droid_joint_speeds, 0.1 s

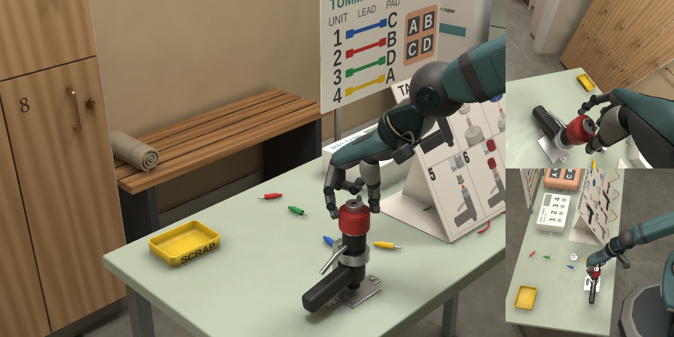R joints -20 -6 126 23 0, 472 164 158, 0 0 -100, 94 34 0, 16, tips -7 25 124, 37 69 126, 6 44 76. Torso joints 488. Camera -244 815 704, 75 -49 -44, -57 -82 -5

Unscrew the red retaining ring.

[0.00, 0.00, 0.00, 0.00, 0.00, 0.71, 0.083, -0.036, 0.003, -0.079, 0.034, 0.000, 0.000, 0.000, 0.000, 0.000]
